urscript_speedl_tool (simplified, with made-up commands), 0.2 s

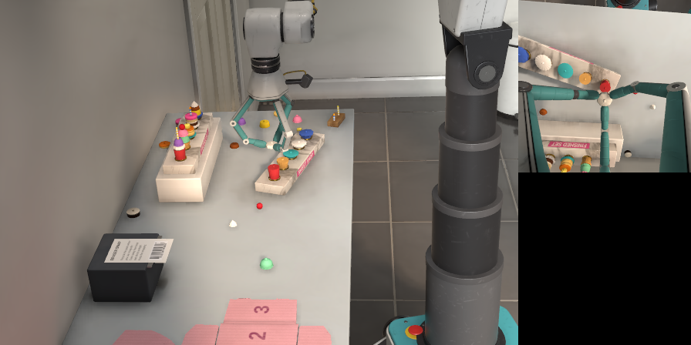R -37 884 1648, 0 100 0, -53 0 -84, 21, tips 0 -17 167, 15 8 167, -15 9 167. Base. Camera 964, -4 49 87, 100 8 0

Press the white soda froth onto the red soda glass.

speedl(in_tool([0.002, 0.001, 0.120, 0.00, 0.00, 0.00]), a=5)
rq_move(246)
set_thumb([0.000, 0.000, 0.000])
set_index([0.000, 0.000, 0.000])
set_middle([0.000, 0.000, 0.000])
set_base([0.000, 0.000, 0.00])
